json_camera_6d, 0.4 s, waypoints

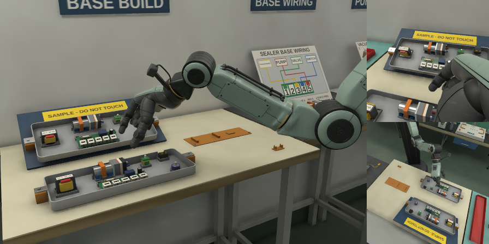R -145 33 880, -49 87 4, -44 -29 85, 59, tips 19 3 149, 20 110 150, 8 53 89, -14 49 80. Base. Camera 439, -2 -95 -31
{"arm": {"position": [-0.145, 0.033, 0.880], "rotation": [-0.752, -0.402, -0.521, -0.435, -0.291, 0.852], "gripper": 0.059, "thumb": [0.019, 0.003, 0.149], "index": [0.020, 0.110, 0.150], "middle": [0.008, 0.053, 0.089], "ring": [-0.014, 0.049, 0.080]}, "base": [0.000, 0.000, 0.000]}

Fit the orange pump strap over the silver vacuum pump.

{"arm": {"position": [-0.075, 0.033, 0.875], "rotation": [-0.710, -0.474, -0.520, -0.440, -0.278, 0.854], "gripper": 0.061, "thumb": [0.019, 0.002, 0.148], "index": [0.020, 0.111, 0.150], "middle": [0.008, 0.053, 0.089], "ring": [-0.014, 0.049, 0.080]}, "base": [0.000, 0.000, 0.000]}
